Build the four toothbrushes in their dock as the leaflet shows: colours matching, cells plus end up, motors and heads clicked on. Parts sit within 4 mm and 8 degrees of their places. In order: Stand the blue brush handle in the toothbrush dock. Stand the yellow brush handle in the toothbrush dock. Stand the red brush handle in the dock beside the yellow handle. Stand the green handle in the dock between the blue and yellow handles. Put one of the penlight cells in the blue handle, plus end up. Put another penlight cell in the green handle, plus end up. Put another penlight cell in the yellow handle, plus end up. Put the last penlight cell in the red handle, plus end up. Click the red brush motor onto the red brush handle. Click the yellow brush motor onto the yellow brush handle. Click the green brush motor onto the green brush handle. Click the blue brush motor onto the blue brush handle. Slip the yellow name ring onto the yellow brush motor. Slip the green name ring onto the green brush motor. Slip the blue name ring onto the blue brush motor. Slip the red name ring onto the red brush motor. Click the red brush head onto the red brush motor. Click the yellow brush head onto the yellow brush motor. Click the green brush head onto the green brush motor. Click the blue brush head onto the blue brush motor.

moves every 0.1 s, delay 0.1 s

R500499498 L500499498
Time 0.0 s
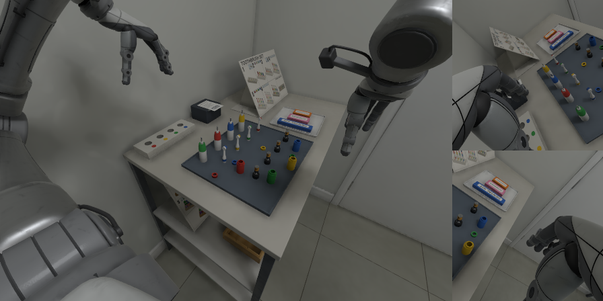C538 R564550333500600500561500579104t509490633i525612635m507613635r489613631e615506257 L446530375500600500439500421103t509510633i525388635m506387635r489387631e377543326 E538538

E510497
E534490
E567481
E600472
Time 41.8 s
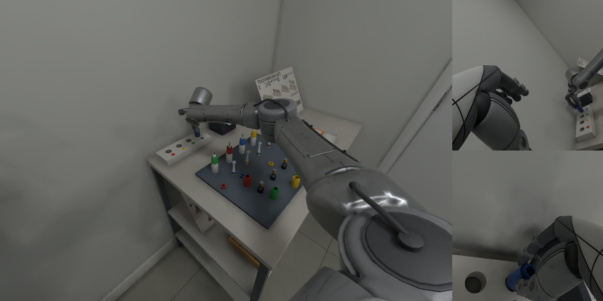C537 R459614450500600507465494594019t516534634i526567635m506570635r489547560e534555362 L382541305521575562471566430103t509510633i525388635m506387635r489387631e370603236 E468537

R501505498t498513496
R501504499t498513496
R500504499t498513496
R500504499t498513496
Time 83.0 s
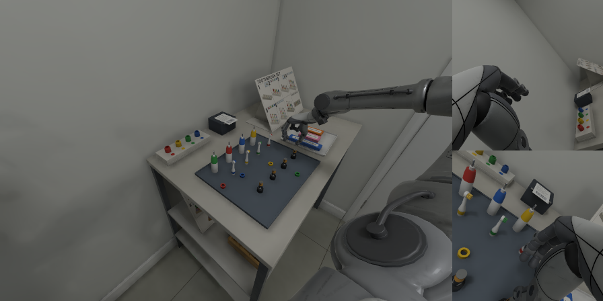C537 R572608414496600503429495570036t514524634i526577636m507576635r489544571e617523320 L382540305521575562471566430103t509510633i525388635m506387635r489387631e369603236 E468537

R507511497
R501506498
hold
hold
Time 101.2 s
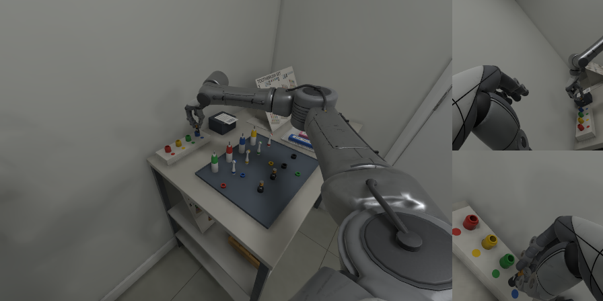C537 R461598434502599512413496549005t517538634i526560635m506560635r488546560e555546361 L382540305521575562471566430103t509510633i525388635m506387635r489387631e369602236 E468537

R468510510503500499500t499510497e456508500
R483511506t499509497e472509499
R495512502502500500500t499509497e487509499
R502508500t499509497e495507500
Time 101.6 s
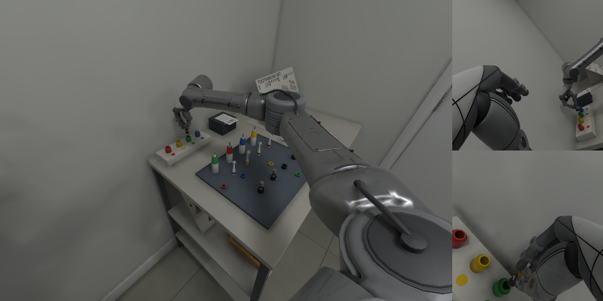C537 R449604438504599514413496549005t517538634i526560635m506560635r488546560e537550362 L382541305521575562471566430103t509510633i525388635m506387635r489387631e370603236 E468537

Rt499510497e498504499
R501499499t499510497
Rt499510497
Rt498509497
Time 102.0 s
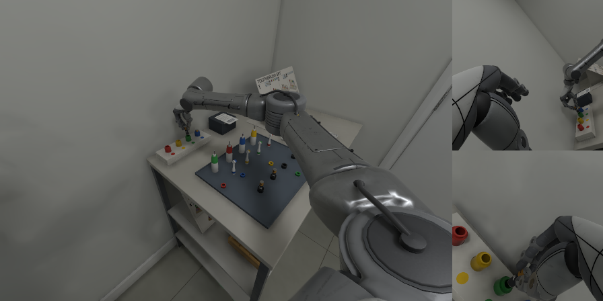C537 R449604438503599515413496549005t517538634i526560635m506560635r488546560e537550362 L382540305521575562471566430103t509510633i525388635m506387635r489387631e370602236 E468537

R501501498501500501500t498509497
R502503498502500502500t498509497
R502504499t498510497
R501503499t498510497
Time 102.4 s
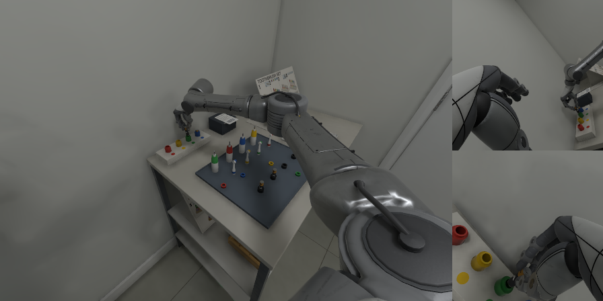C537 R449605438502599516413493549005t517538634i526560635m506559635r488546560e539551362 L382540305521575562471566430103t509510633i525388635m506387635r489387631e369602236 E468537

R500503499499500501500t498510497
R501503499497500502500t498509497
R502503500494500503500t498509497
R503503502493500504500t498509497
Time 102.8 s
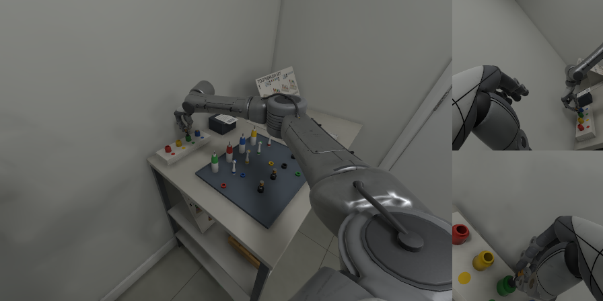C537 R449607438499599512413493549005t517538634i526560635m506559635r488546560e538552362 L382540305521575562471566430103t509510633i525388635m506387635r489387631e370602236 E468537

R503503503493500504500t498510497
R502503502494500504500t498510497
R502503500496500502500t498509497
R502504499t498509497
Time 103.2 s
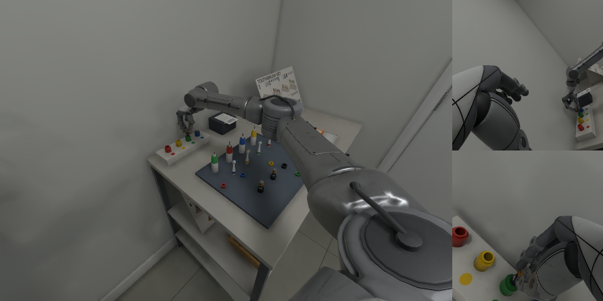C537 R450609439494600503413494550005t517538634i526560635m506559635r488546560e535554362 L382540305521575562471566430103t509510633i525388635m506387635r489387631e370602236 E468537

R500504498t498509497
R500504498t497509497
R501504498t497509497
R501505499t497509497m500496498
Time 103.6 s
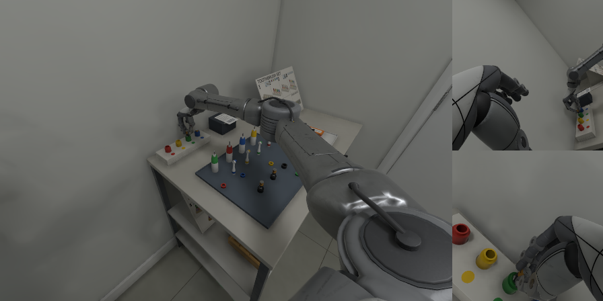C537 R450611439494600503413494550005t517538634i526560635m506559635r488546560e535555362 L382540305521575562471566430103t509510633i525388635m506387635r489387631e370602236 E468537

R501505499t497510497
R501504498t497510497
R501502498t497510497
Rt497509497
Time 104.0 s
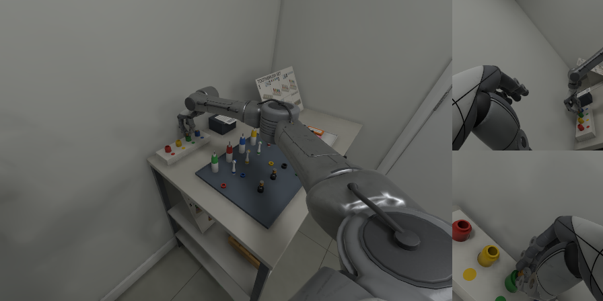C537 R450613439494600503413494550005t517538634i526560635m507559635r488546560e534557362 L382540305521575562471566430103t509510633i525388635m506387635r489387631e370602236 E468537

Rt497509497
Rt497509497
Rt497510497
Rt497510497
R501499498t497509497
R502499498t497509497
Rt497509497
Rt497509497
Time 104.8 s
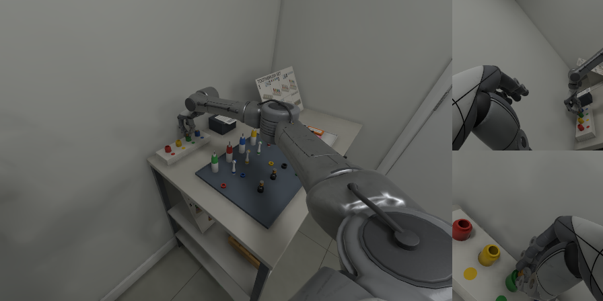C537 R450614439495600503413494550006t517538634i526560635m507559635r488546560e535557362 L382540305521575562471566430103t509510633i525388635m506387635r489387631e370602236 E468537

Rt496509497
Rt496509497
Rt498506499i499497499m500498499
R501498498t500501500i500499500m500499500
R501497498t500499500i500501500m500501500
hold
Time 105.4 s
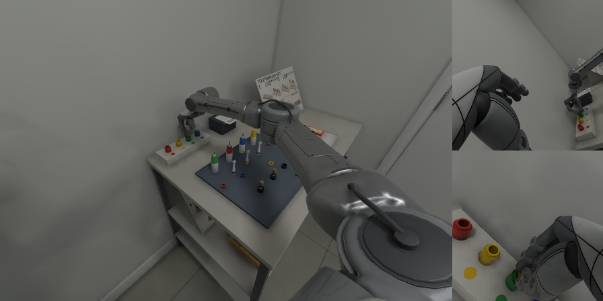C537 R450614439494600503413494550007t516537634i526560635m507560635r488546560e535557362 L382540305521575562471566430103t509510633i525388635m506387635r489387631e370602236 E468537

R501495498t500499500i500501500m500501500
R501490498i500501500m500501500
R500481498t499496500i500505500m500505500
R500471498t499493500i500510500m500511500r500498504e495483501
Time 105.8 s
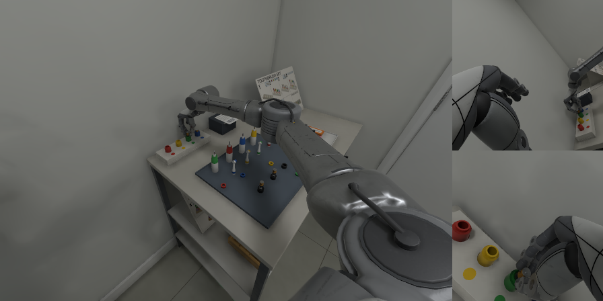C537 R450611439494600503413494550010t516535634i526562635m507561635r488546560e535555362 L382540305521575562471566430103t509510633i525388635m506387635r489387631e370602236 E468537

R503466497r501497507
R510470493500499500500m500506500r501498508
R519478487500497500500t500499500r501499506
R533485480500496500500i499501500r500500504
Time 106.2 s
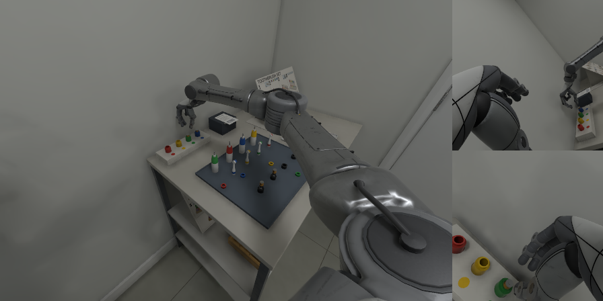C537 R451600438494600503413494549026t515529634i526571635m507572635r489544566e539549362 L382540305521575562471566430103t509510633i525388635m506387635r489387631e370603236 E468537

R543491473499496500500t500501500r500500503
R548495470499496500500
R548498469499496500500e553493489
R548500469498496500500e551491485
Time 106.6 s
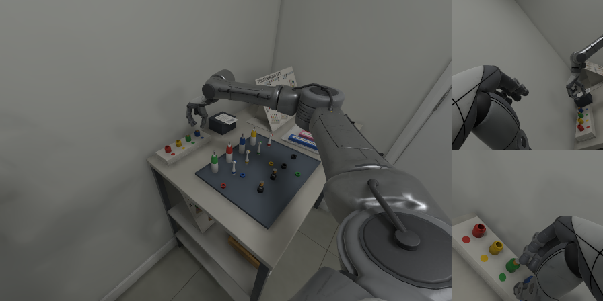C537 R467595428494600504411493544026t515530634i525572635m507572635r489544571e561546360 L382540305521575562471566430103t509510633i525388635m506387635r489387631e370603236 E468537

R548500469498497500500
R548501470498497499500
R548502470498497499500
R548503469499496500500
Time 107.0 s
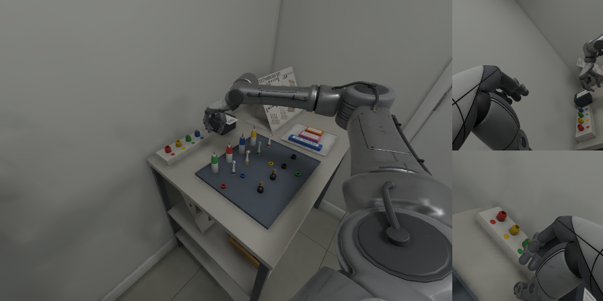C537 R490596414495600503408494540026t515530634i525572635m507572635r489544571e589540350 L382541305521575562471566430103t509510633i525388635m506387635r489387631e370603236 E468537

R548504469499496500500
R548504469499497500500
R547504469498497499500
R547505470498497499500
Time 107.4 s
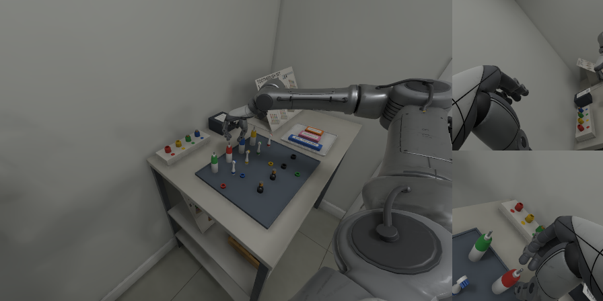C537 R507598403494600503407494536026t515530634i525572635m507572635r489544571e602535340 L382541305521575562471566430103t509510633i525388635m506387635r489387631e369603236 E468537

R547506470499496500500
R547508470499496500500
R547509470499496499500
R544511472499496499500
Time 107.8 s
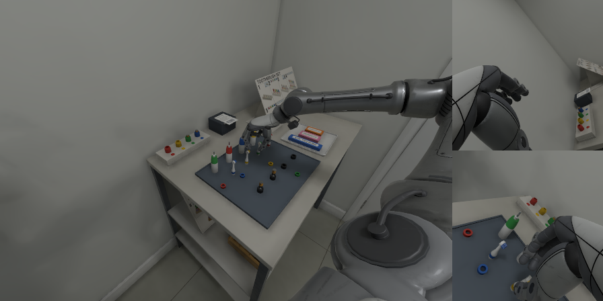C537 R530601389495600502405494530026t515530634i525572635m507572635r489544571e616523321 L382541305521575562471566430103t509510633i525388635m506387635r489387631e369603236 E468537

R538514475498496499500
R527519483
R515521490499498500500
R507518495
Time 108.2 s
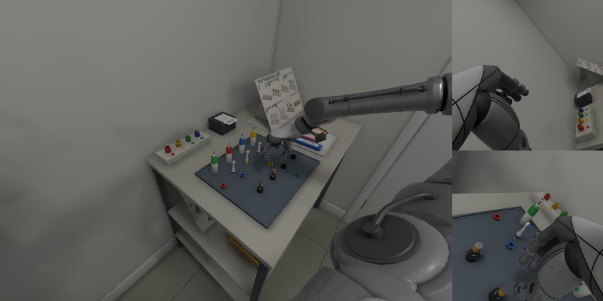C537 R544608381495600501404495526026t515530634i525572635m507572635r489544571e619519316 L382541305521575562471566430103t509510633i525388635m506387635r489387631e369603237 E468537

R502511498
R500505498
hold
hold
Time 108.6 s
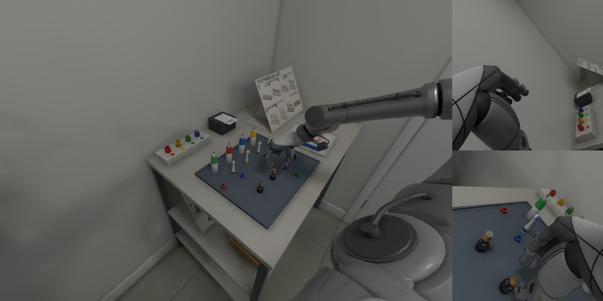C537 R545612380495600500403495525026t515530634i525572635m507572635r489544571e618520316 L382541305521575562471566430103t509510633i525388635m506387635r489387631e369603236 E468537

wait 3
R500499500
R499499500
hold
hold
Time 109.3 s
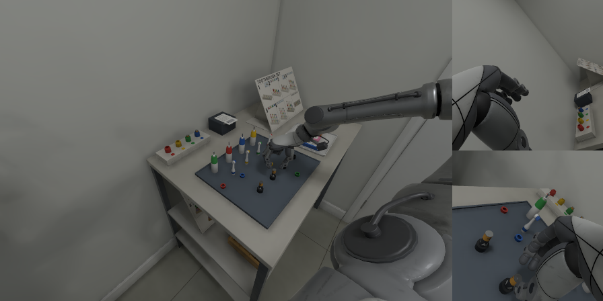C537 R544613380495600500403495525026t515530634i525572635m507572635r489544571e618520317 L382541305521575562471566430103t509510633i525388635m506387635r489387631e369603236 E468537

hold
R500506499
R500513498
R500515499
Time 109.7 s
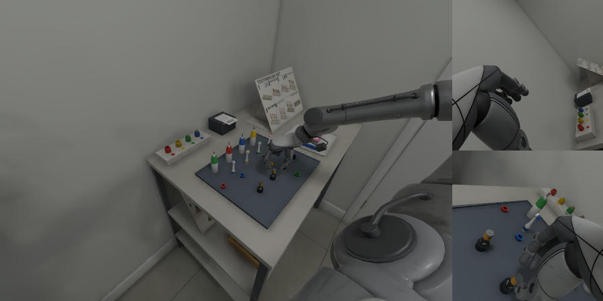C537 R544615381495600500403495525026t515530634i525572635m507572635r489544571e618520317 L382541305521575562471566430103t509510633i525388635m506387635r489387631e369603237 E468537

R501512499
R500506498
hold
hold
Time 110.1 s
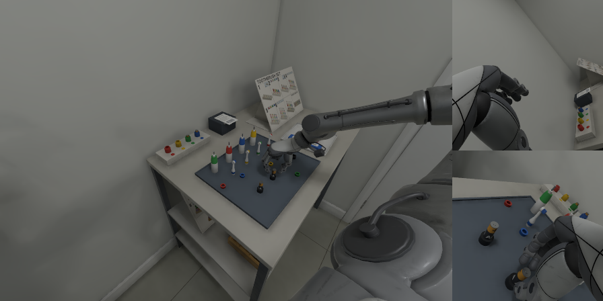C537 R544619380495600500403495525026t515530634i525572635m507572635r489544571e618523319 L382541305521575562471566430103t509510633i525388635m506387635r489387631e369603236 E468537

hold
R500499499t500501500i500499500m500499500
R500500499t501505500i500495500m500496500
hold
R500499499i500495500m500495500
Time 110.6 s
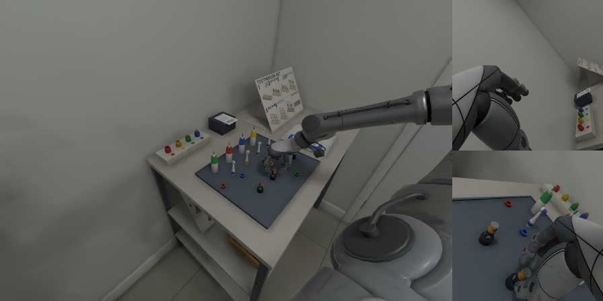C537 R544619380495600500403495525019t516533634i525568635m507569635r489544571e618523319 L382541305521575562471566430103t509510633i525388635m506387635r489387631e369603236 E468537

Rt501504500i500495500m500495500
Ri500495500
Rt501503500i500495500m500495500
R500498499t501504500i500495500m500495500
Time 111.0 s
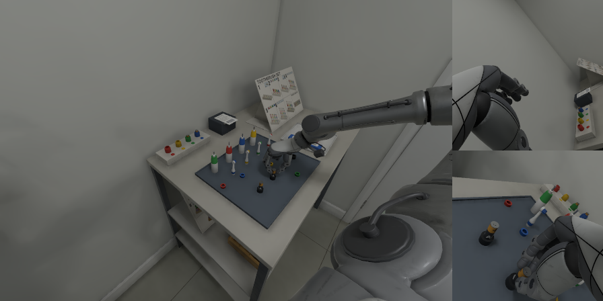C537 R544619380495600500403495525011t516537634i525563636m507564635r489544571e618523319 L382541305521575562471566430103t509510633i525388635m506387635r489387631e369603236 E468537

R500495499t500501500i500494500m500495500
R500491499t500499500i500500499m500498500
R500486498t500505499i499498499m500499499
R500481498t501511497i499497498m500498498r500500497
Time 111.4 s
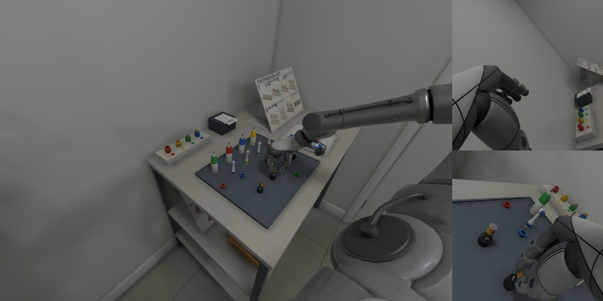C537 R544616380495600500403495525009t516536635i526561635m507560636r489544571e618521318 L382541305521575562471566430103t509510633i525388635m506387635r489387631e369603236 E468537

R500474499t502514496i499494498m500497498
R499468499t501512496m500496498r500500497
R496469500t501511497i499493498m500495498r500500497
R492475502t501511497r500500497
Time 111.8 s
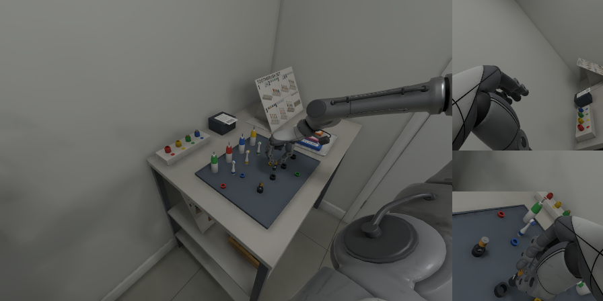C537 R544606381495600501403495525006t517539634i526561636m507561635r489544568e619518315 L382541305521575562471566430103t509510633i525388635m506387635r489387631e369603236 E468537

R478482509501500500500t501510497r500500497
R464487515502500499500t501511496r500501497
R455491519503500499500
R450493520t501511496r500501497e481525536
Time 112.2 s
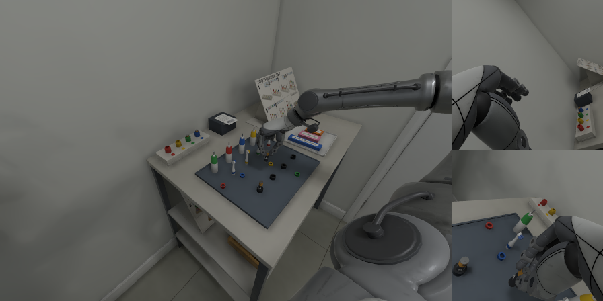C537 R533599386496600502403496525005t517539634i526560636m507560635r489544564e617520318 L382541305521575562471566430103t509510633i525388635m506387635r489387631e369603237 E468537

R448494521503500500500
R447494521
R448496521503500500500t501511497r500501498
R448496521503500500500
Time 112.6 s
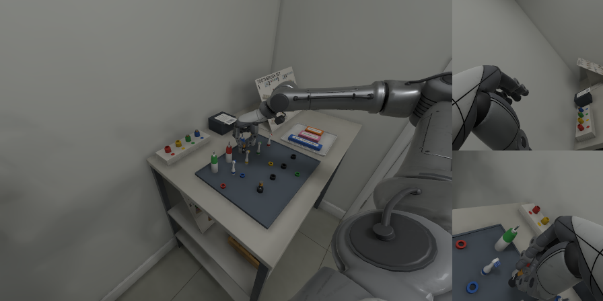C537 R512597395497600504403496525005t517539634i526560636m507560635r489545562e608531334 L382540305521575562471566430103t509510633i525388635m506387635r489387631e369603236 E468537

R447496521503500500500
R447497521503500500500e455518533
R448499521503500500500e454514529
R448499521503500500500
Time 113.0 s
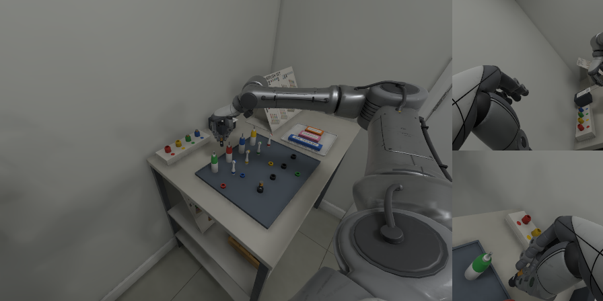C537 R489596405497600507403496525005t517539634i526560636m507560635r489546560e592539348 L382540305521575562471566430103t509510633i525388635m506387635r489387631e369603236 E468537

R448499521503500500500
R447500522503500500500
R448501522504500500500
R448502521
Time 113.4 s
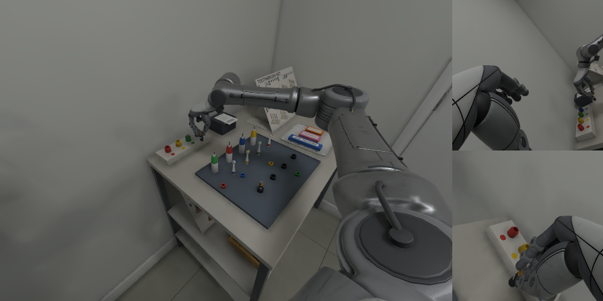C537 R467596415498600509403496525005t517539634i526560636m507560635r489546560e571545358 L382540305521575562471566430103t509510633i525388635m506387635r489387631e369603236 E468537

R449504521504500500500
R451506520504500499500
R458510517504500499500e445507502
R468513512e456508499
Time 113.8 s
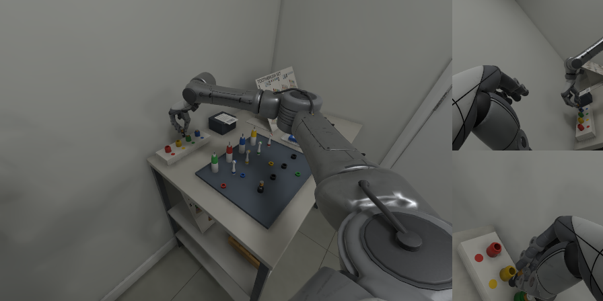C537 R444599425499599513403496524005t517539634i526560636m507560635r489546560e541549362 L382540305521575562471566430103t509510633i525388635m506387635r489387631e370602236 E468537

R482514507503500500500e473508498
R494512502
R501507500
hold
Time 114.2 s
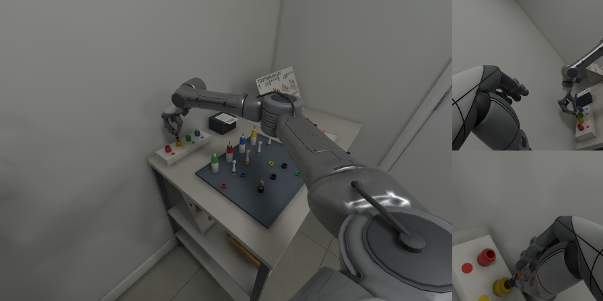C537 R440604427499599515403496524005t517539634i526560636m507560635r489546560e535551362 L382540305521575562471566430103t509510633i525388635m506387635r489387631e370602236 E468537

R501499499
Ri498492497r499501500
hold
hold
hold
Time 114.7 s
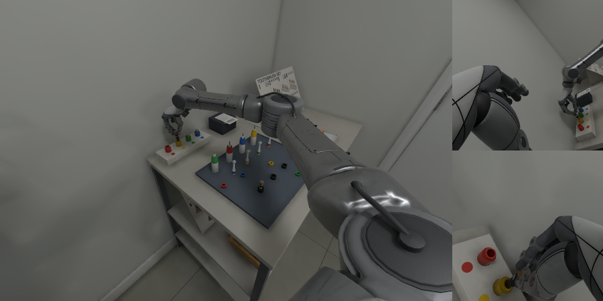C537 R439604427499599515403496524005t517539634i526560636m507560635r488547560e535552362 L382540305521575562471566430103t509510633i525388635m506387635r489387631e370602236 E468537

R502499498
hold
hold
hold
R501500499500500501500
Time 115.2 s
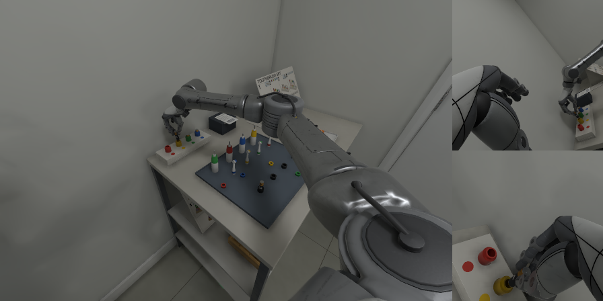C537 R440604427499599515403496524005t517539634i526560636m507560635r488547560e536552362 L382540305521575562471566430103t509510633i525388635m506387635r489387631e370602236 E468537

R502501500499500502500
R502502500
R501503499499500501500
R501503498499500501500
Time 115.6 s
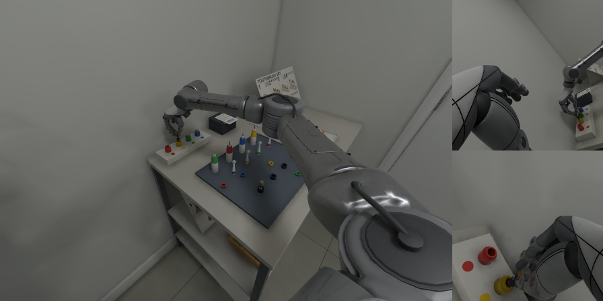C537 R440605427497599514403494524005t517539634i526560636m507560635r488547560e536553362 L382540305521575562471566430103t509510633i525388635m506387635r489387631e370602236 E468537

R501503499498500501500
R501503501495500501500
R502503503493500502500
R502503503492500502500
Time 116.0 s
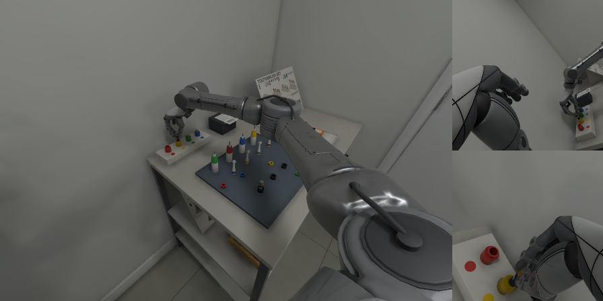C537 R440607428496600508403494525005t517539634i526560636m507560635r488547560e534554362 L382540305521575562471566430103t509510633i525388635m506387635r489387631e369602236 E468537

R502503503492500502500
R501503501494500502500
R501504499
R501504498
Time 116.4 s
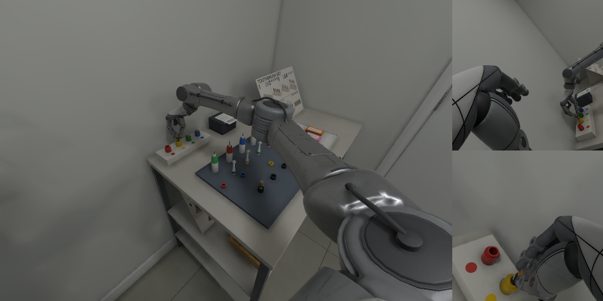C537 R440609428493600498403494525005t517539634i526560636m507560635r488547560e529555361 L382540305521575562471566430103t509510633i525388635m506387635r489387631e370602236 E468537

R501504499
R501504499
R501505498
R501505498
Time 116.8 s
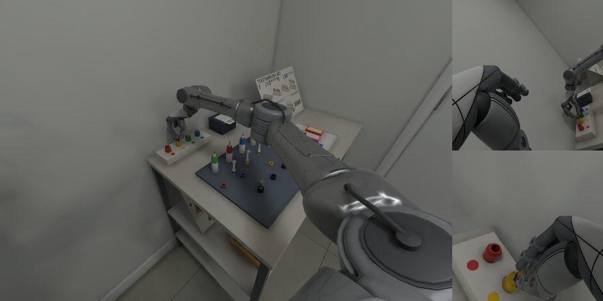C537 R440611429493600498403494525005t517539634i526560636m507560635r488547560e529557361 L382540305521575562471566430103t509510633i525388635m506387635r489387631e370602236 E468537

R501504498
R501503499
R501502499
hold
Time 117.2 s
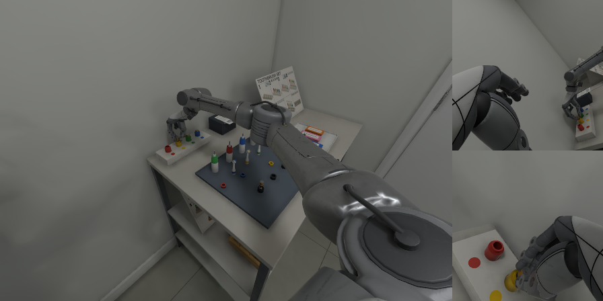C537 R440613429493600499403494525005t517539634i526560636m507560635r488547560e528558361 L382540305521575562471566430103t509510633i525388635m506387635r489387631e370602236 E468537

Rm500497499
hold
Rt502508497i498495498m500498499
R501498498t500502499i499498499m500499499
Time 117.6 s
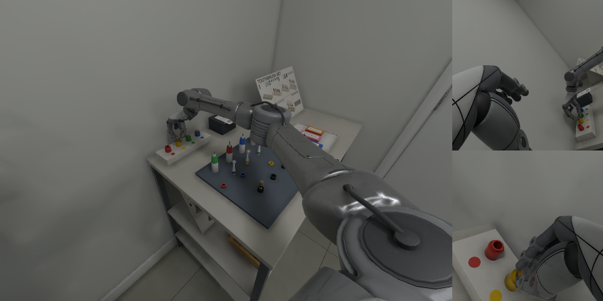C537 R440614429493600499403494525006t517539634i526560636m507560635r488547560e528558361 L382540305521575562471566430103t509510633i525388635m506387635r489387631e370602236 E468537

Rt500499500i500501500m500500499
R501497499m500501500
R501496499t500499500i500501500m500501500
R501491498i500501500m500501500
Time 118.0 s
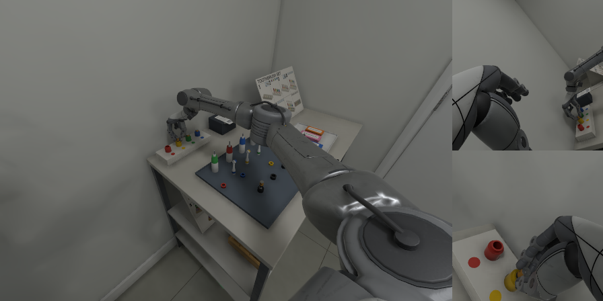C537 R440613429493600499403494525009t516537634i526562636m507561635r488547560e528558361 L382540305521575562471566430103t509510633i525388635m506387635r489387631e370602236 E468537

R505486495t500497500i500503500m500504500
R515482488500499500500t499494500i500509500m500508500r500498504
R527480481500498500500t499493500i500509500m500509501r500499505e539490504
R537482474500497500500t499495500r501499506e551488502
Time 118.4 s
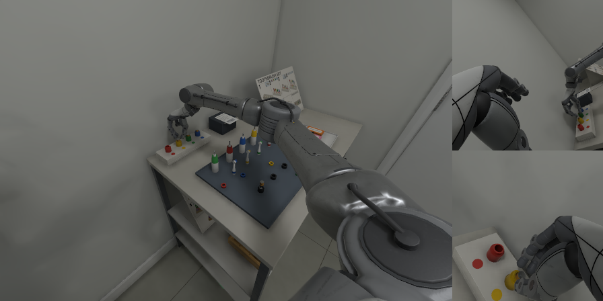C537 R444607426493600499403494524018t516533634i526567636m507567635r488546562e534556362 L382540305521575562471566430103t509510633i525388635m506387635r489387631e370602236 E468537

R542484469500497500500m500503500r501499506
R543488467499497500500r500499505
R543489468i499500500r500498504
R543491468499498499500
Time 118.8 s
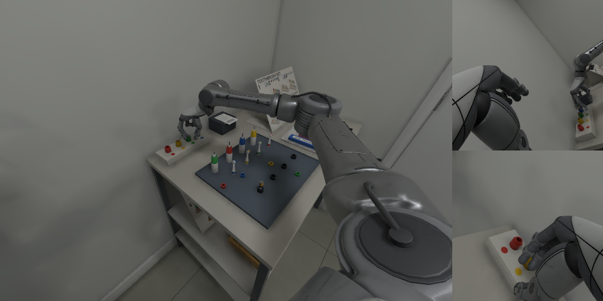C537 R463601412493600500402493520026t515529634i526572636m507572635r489544570e565550360 L382540305521575562471566430103t509510633i525388635m506387635r489387631e370603236 E468537

R544491467499497499500e545486486
R544491467r500500501
R544492467498498500500
R544493467499498500500
